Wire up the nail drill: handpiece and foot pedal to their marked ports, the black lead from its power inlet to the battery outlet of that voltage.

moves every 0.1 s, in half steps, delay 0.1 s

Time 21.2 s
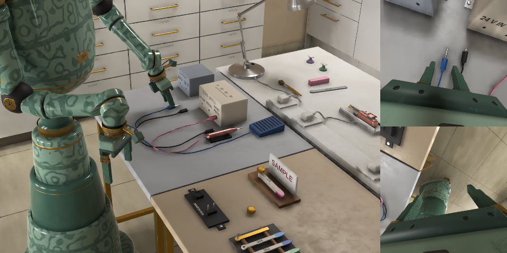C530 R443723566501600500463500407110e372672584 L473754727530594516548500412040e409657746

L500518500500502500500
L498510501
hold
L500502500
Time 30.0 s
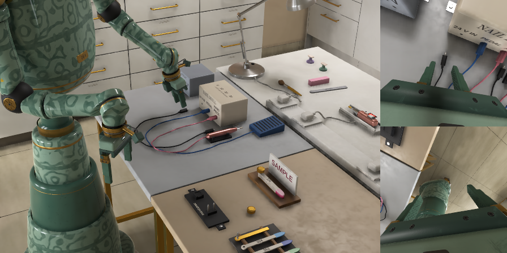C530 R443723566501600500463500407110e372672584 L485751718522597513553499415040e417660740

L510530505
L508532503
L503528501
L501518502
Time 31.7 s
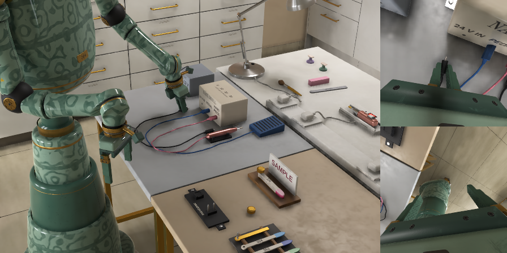C530 R443723566501600500463500407110e372672584 L488757719522596514552500415013e421662735

L536482493500512500500
L538484494500510500500
L531492497500508500500
L519498499500506500500
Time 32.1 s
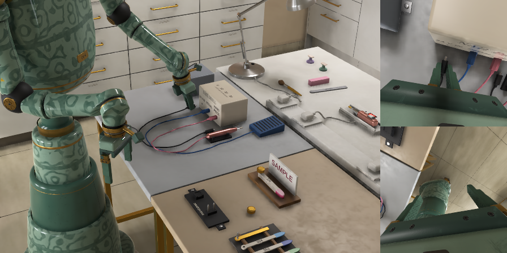C530 R443723566501600500463500407110e372672584 L496754718523596512545500411013e427661734

L509500501
hold
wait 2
L501498504
L503498507
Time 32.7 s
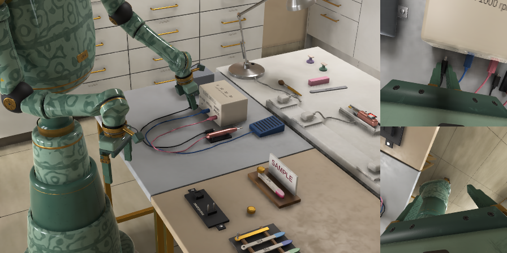C530 R443723566501600500463500407110e372672584 L497754718524596512544500410013e429661733

L504500509
L503500507
L505500507
L505498507
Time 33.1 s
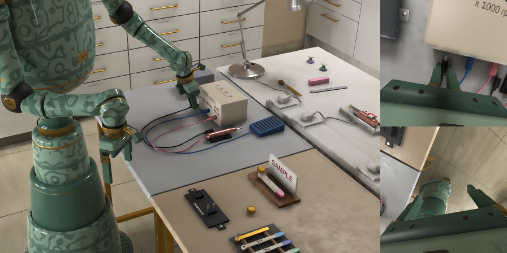C530 R443723566501600500463500407110e372672584 L498754720524596512544500410013e429660734

L505498507
L505500507
L506500504
L506500504
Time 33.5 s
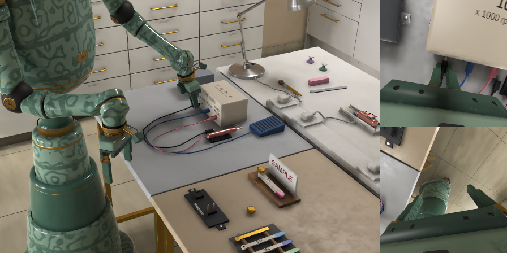C530 R443723566501600500463500407110e372672584 L499754721524596512544500410013e430660734

L508498503
L508498503
L510500505
L513500506
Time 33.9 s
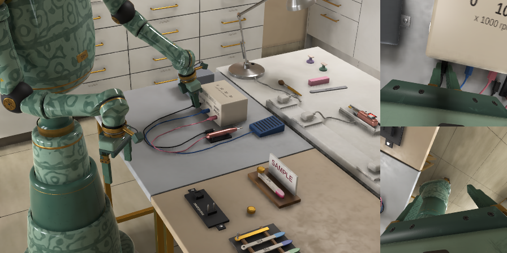C530 R443723565501600500463500407110e372672584 L501754722523597512544500410013e431660733

L515500505
L515500507
L518500508
L521500509
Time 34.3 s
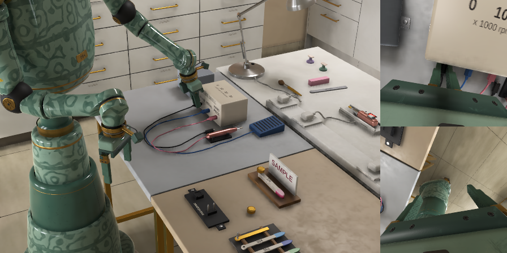C530 R442723565501600500463500407110e372672584 L501754722523597512544501410013e432659733

hold
hold
L510500503
L504500500
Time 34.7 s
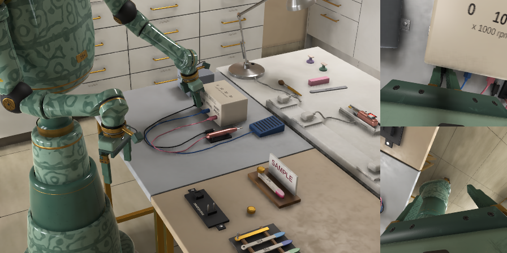C530 R442723565501600500463500407110e372672584 L502754723523597511544500410013e433659732

L500500500
L497500499
hold
hold
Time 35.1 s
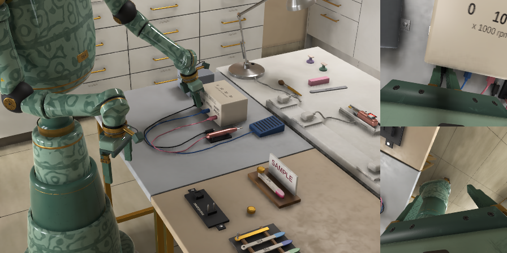C530 R443723566501600500463500407110e372672584 L502754723524596512544500410013e432660733

L499500498500502500527
L502500499
hold
hold
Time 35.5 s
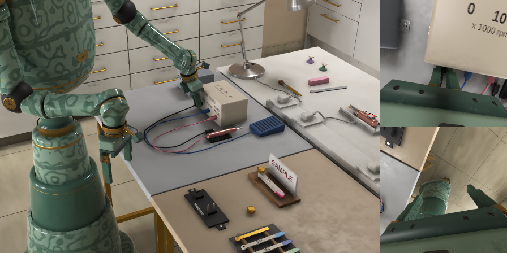C530 R443723566501600500463500407110e372672584 L502754723524596512543500410013e432659733

hold
hold
hold
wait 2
L496494500
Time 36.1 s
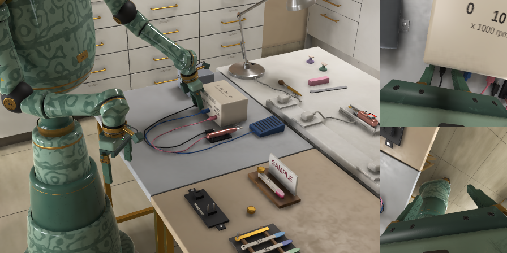C530 R443723566501600500463500407110e372672584 L502754722524596512543500410040e433659733

L490488497
L485478493500498500500
L480468486498498501496
L478462476498498501500
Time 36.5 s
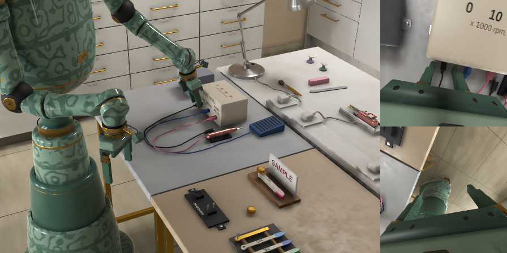C530 R443723566501600500463500407110e372672584 L501751722524596512543500410040e430659735

L485460465500496500500
L495468448
L509480434500496500500
L525494420
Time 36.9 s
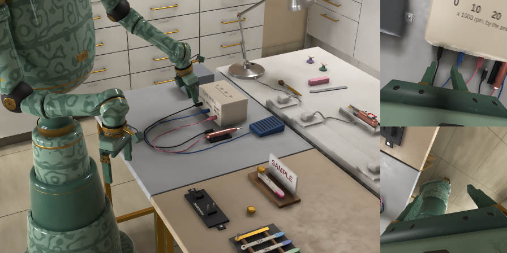C530 R443723566501600500463500407110e372672584 L497743714524596512545500411036e426659737

L533508413501496502497e542518429
L538510409501496502497
L539508411500496500500
L534506425
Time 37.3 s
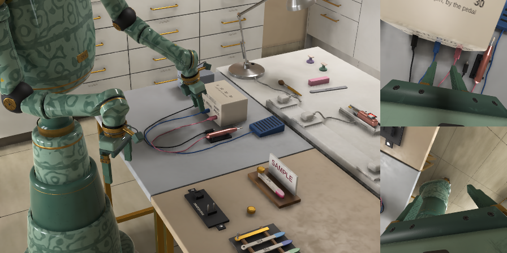C530 R443723566501600500463500407110e372672584 L504744695522597513548500412033e434663722

L527504441499498498500
L519502459
L512500474
hold
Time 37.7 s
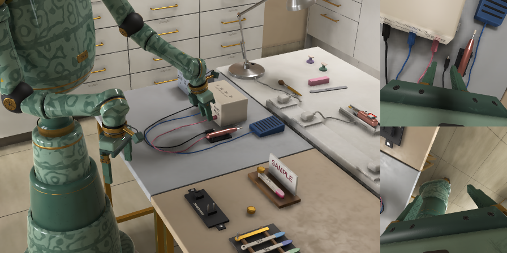C530 R443723565501600500463500407110e372672584 L511746682523597513550500413033e441663708

L501500497
hold
hold
L498506501500500500497
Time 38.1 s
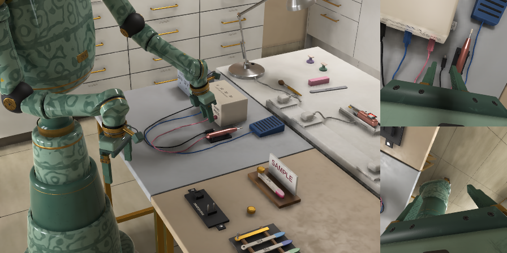C530 R443723566501600500463500407110e372672584 L511746680523597513550500413033e442663707

L498514501500500500495
L499524498
L501532497
L499534498
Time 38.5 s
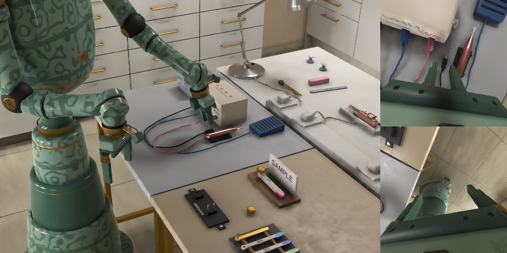C530 R443723566501600500463500407110e372672584 L511750680523597513550500413028e443663705

L499532498500502500500
L499528498
L500526500
L498520501
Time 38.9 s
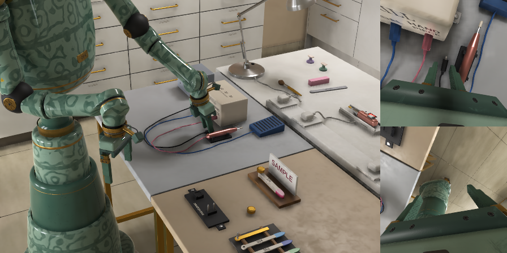C530 R443723566501600500463500407110e372672584 L511757680523597513549500413028e446661699

L499510498
L500504500
hold
hold
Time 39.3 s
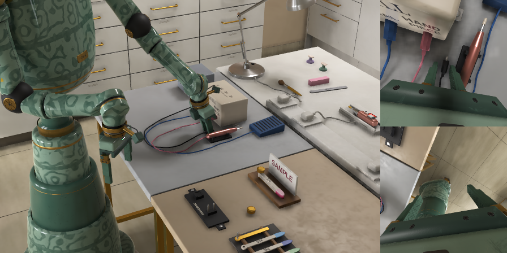C530 R443723566501600500463500407110e372672584 L511760680523597513549500413028e448659695

L500500500500500500472
hold
hold
L498498501
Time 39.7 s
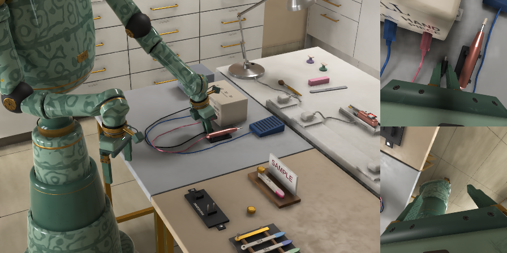C530 R443723566501600500463500407110e372672584 L511760680523597513549500413013e449659695

hold
hold
hold
L500492500
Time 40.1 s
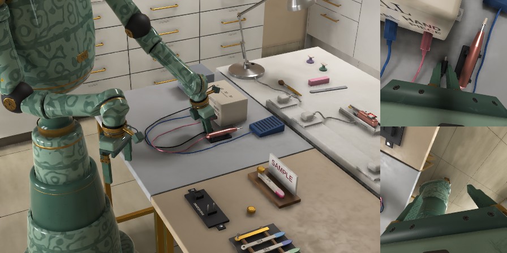C530 R443723566501600500463500407110e372672584 L511760680523597513549500413013e448660695

L500484500
L497470503
L494454507
L490436512
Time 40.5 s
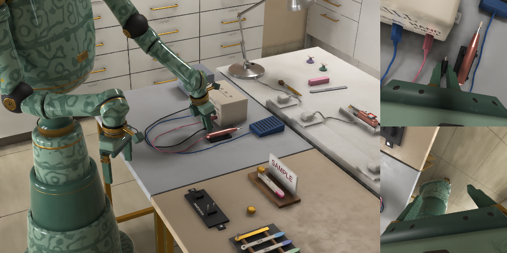C530 R443723565501600500463500407110e372672584 L511754680523597513549500413013e446661700

L484424521498502501500e466510568
L476422533e464506574
L471428541501502502500e462502570
L467448555
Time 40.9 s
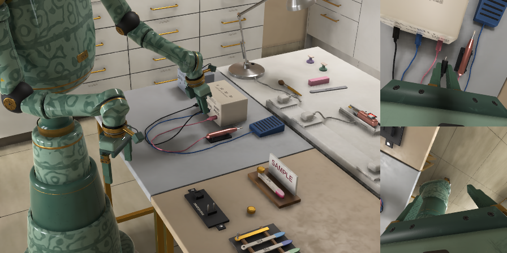C530 R443723566501600500463500407110e372672584 L507738685523597512548499412013e437664715

L465472567
L462498576
L460520586500502500500
L461532589
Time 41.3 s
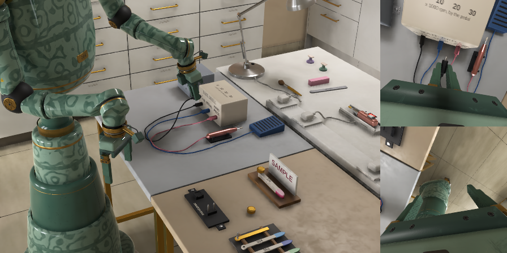C530 R443723566501600500463500407110e372672584 L499734700523597512547500412013e428663730

L460536592
L461536594
L459536595
L459534590500502500500
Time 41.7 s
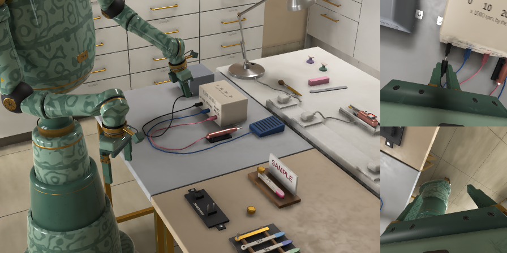C530 R443723566501600500463500407110e372672584 L490742721523597512547499412013e420658743

L455532592
L454526592e480466544
L449522592
L450518587
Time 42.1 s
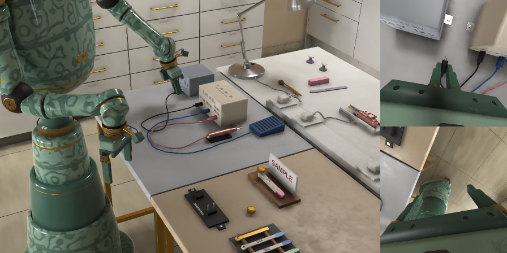C530 R443723566501600500463500407110e372672584 L480748742523597511546500411013e415651753

L453516584500502500500
L466514575
L483514564
L501512547
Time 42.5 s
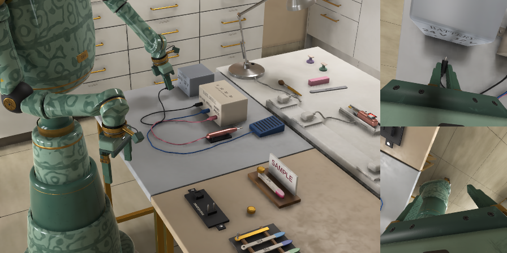C530 R443723566501600500463500407110e372672584 L472752759523597511545499411013e412645759

L511508530501502502500
L513506517
L512502508
hold
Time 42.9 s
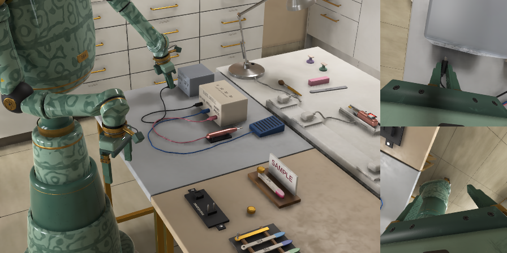C530 R443723566501600500463500407110e372672584 L474754765523597511544500410013e416644759

L502500499
hold
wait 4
L501498504
L503498507501502497500
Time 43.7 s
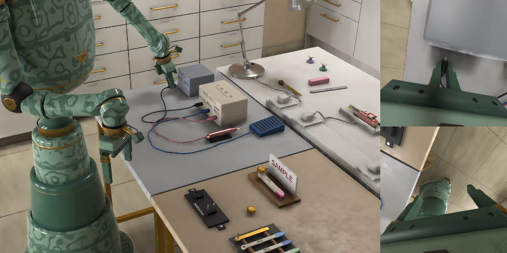C530 R443723566501600500463500407110e372672584 L474754766523597511544500410013e416645758

L504498509
L504498509
L503496507
L503498507
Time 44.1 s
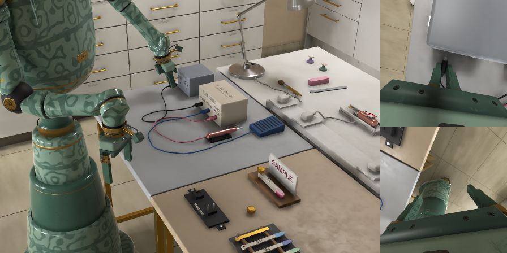C530 R443723566501600500463500407110e372672584 L475754767524596511543500410013e417644758

L505498507
L506498504
L506498504
L508500503
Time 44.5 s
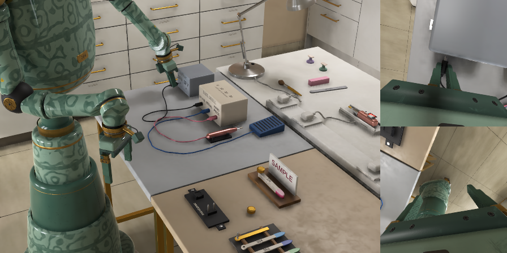C530 R443723566501600500463500407110e372672584 L476753769524596511543500410013e418644758

L508500503
L506498504
L510498503
L512498504
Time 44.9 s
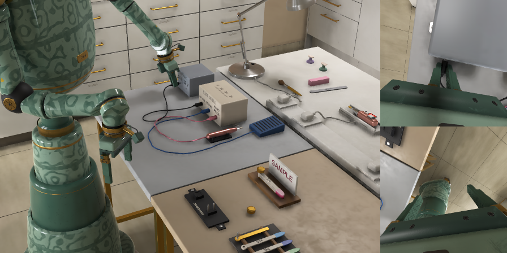C530 R443723566501600500463500407110e372672584 L477753769524597511543500410013e419645758

L513498506
L515498507
L515498507501502497500
L518498508
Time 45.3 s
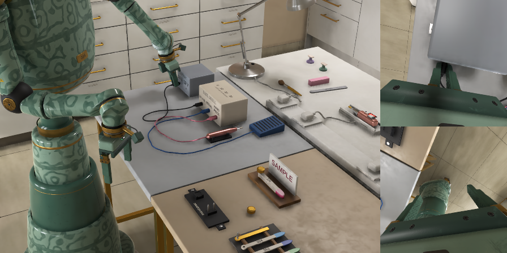C530 R442723565501600500463500407110e372672584 L478753770523597511543500410013e420645757

L518498508
hold
hold
hold
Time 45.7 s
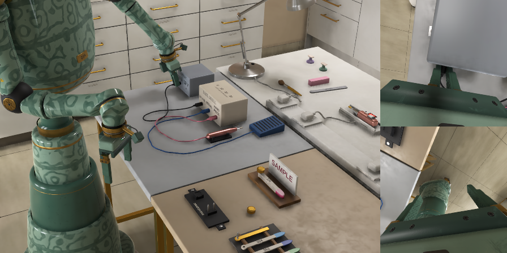C530 R443723566501600500463500407110e372672584 L479753771523597511542500409013e421645757

L508498503
L503498501
L499498498
L497498497
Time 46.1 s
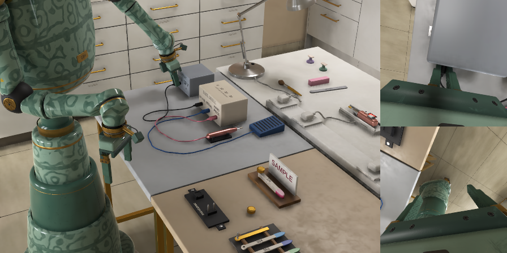C530 R443723566501600500463500407110e372672584 L479753771523597511543500409013e421645757

hold
hold
L499498498500500500527
L502498499
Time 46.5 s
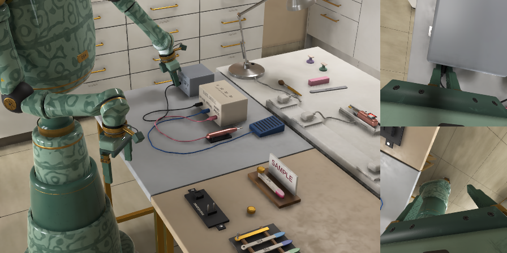C530 R443723566501600500463500407110e372672584 L479754770524596511543500410013e420645757

hold
hold
hold
hold
L495494498
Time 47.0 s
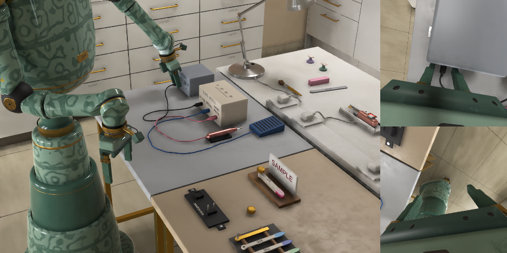C530 R443723566501600500463500407110e372672584 L480753770524596511543500410040e420645757

L487484494
L475472490
L464460484
L451446478
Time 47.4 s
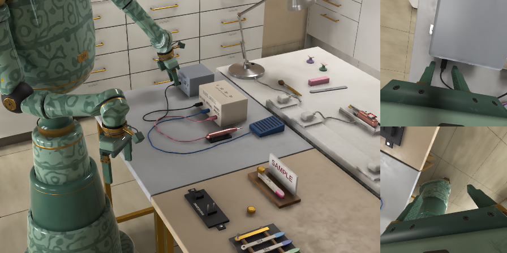C530 R443723566501600500463500407110e372672584 L477750769524596512543500410040e417641761

L441436473
L442438471
L448446475
L461460483
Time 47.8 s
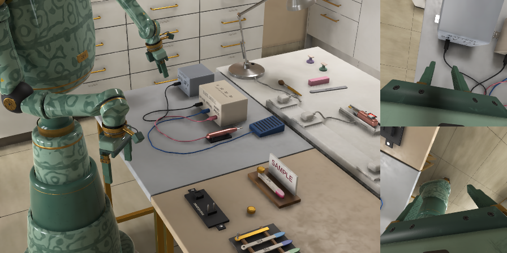C530 R443723566501600500463500407110e372672584 L465737763524596511542500409040e408628770

L477476490
L487490494
hold
L500500500
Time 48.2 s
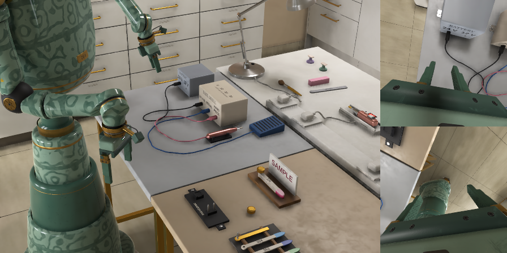C530 R443723566501600500463500407110e372672584 L459731760524596511542500409040e403623772

hold
hold
hold
hold
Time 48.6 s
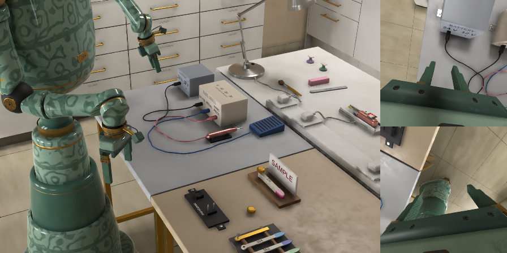C530 R443723566501600500463500407110e372672584 L459731760524596511542500409040e403623772

hold
hold
hold
hold
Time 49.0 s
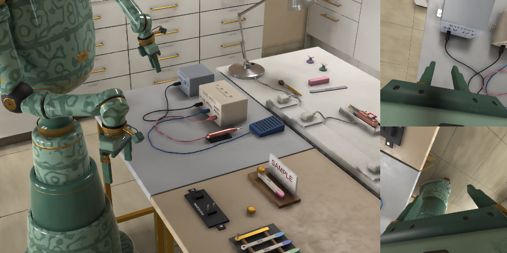C530 R443723566501600500463500407110e372672584 L459731760524596511542500409040e403623772

done
